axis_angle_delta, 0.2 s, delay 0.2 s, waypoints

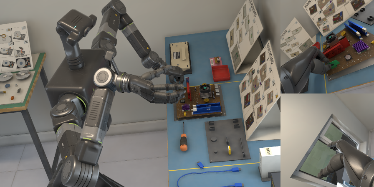R 454 -266 652, 87 49 1, 49 -87 -5, 96, tips 15 -12 123, 21 106 124, 4 106 125, -13 107 122, -28 104 102. L 274 480 60, 10 5 -99, -95 -30 -11, 0, tips 15 -40 124, 17 -51 125, 6 -45 63, -10 -43 56, -22 -42 51. Base. Camera 751 -1354 1435, -29 76 -59, 96 24 -16

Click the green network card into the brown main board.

right position: 0.0 0.0 0.0; rotation: 0.28 -0.81 0.51 0.1
left position: 0.0 0.0 -0.7; rotation: -0.93 0.37 -0.04 0.4; thumb: 0.4 -3.3 -1.7; index: 0.7 3.3 -2.0; middle: 0.0 0.1 0.1; ring: 0.0 0.1 0.0; little: 0.0 0.0 0.0
base: 0.0 -0.1 0.0
